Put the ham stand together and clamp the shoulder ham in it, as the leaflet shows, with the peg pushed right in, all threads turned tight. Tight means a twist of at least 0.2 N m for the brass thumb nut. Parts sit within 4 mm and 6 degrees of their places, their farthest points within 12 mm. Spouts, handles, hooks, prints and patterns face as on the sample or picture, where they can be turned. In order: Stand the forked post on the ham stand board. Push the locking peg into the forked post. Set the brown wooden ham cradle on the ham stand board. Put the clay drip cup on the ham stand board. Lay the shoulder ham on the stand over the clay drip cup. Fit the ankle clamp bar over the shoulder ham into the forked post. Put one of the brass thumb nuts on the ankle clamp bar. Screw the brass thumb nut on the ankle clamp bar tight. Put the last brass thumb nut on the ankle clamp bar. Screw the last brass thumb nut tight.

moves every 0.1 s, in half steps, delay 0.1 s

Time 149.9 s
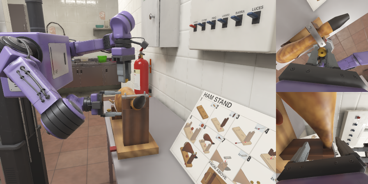C514 R479565450600501506500401516088e447548368 L485535432501600500449501414028e463496512

L500526500
L499538502
L501544503499500502500
L501544503e503538507
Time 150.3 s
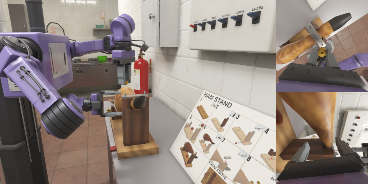C514 R479565450600501506500401516088e447548368 L485538432501600500449501414028e463498512

L501534503
L500524500
L500512500
hold
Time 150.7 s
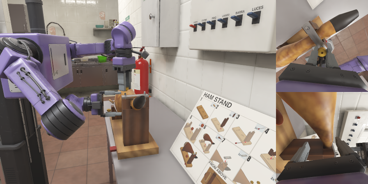C514 R479565450600501506500401516088e447549368 L485544433500600500449500414028e464503513

hold
hold
L500500500
L500504500
L500510500
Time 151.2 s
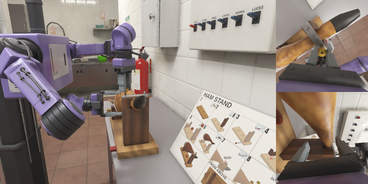C514 R479565450600501506500401516088e447549368 L485545433500600500449500414028e464504513

L500514500
L500514500498502499500
L500514500
L500514500
